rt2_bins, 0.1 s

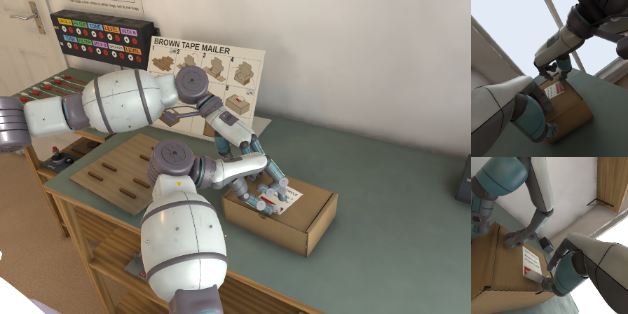R 627 -186 108, 18 -54 -82, 77 -44 46, 8, tips 21 37 154, 24 77 155, 8 54 93. L 701 -63 90, 0 -22 -98, 6 97 -22, 31, tips 21 -32 153, 30 -83 154, 6 -84 154. Base. Camera 56 -500 710, 66 47 -59, 54 -84 -6

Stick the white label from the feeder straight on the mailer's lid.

0 129 128 126 129 130 128 237 128 128 128 128 128 128 129 128 128 128 128 128 128 128 128 189 128 128 128 128 128 128 128 128 128 128 128 128
